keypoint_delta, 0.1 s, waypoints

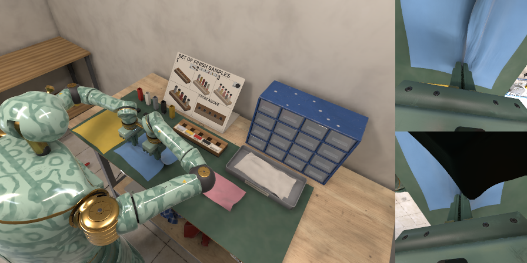R -140 832 638, 0 100 0, 62 0 79, 2. L -263 860 739, 1 100 0, -61 1 -79, 3. Base. Camera 884, 3 72 69, 100 -5 0

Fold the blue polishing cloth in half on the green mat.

R498479499499501497504501504 L500475498496501497501501505 B500500500
